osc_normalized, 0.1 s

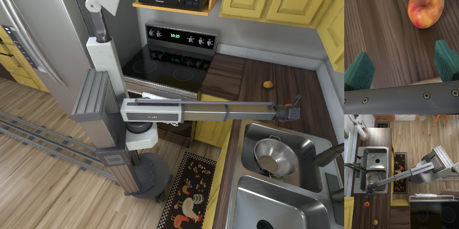R 955 -26 276, 47 62 -63, 79 -61 -1, 94. Base. Camera 164 -630 1057, 9 65 -76, 99 -14 -1

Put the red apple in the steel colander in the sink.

[0.077, 0.039, 0.026, 0.030, -0.041, -0.100, -1.00, 0.000, 0.000, 0.000]
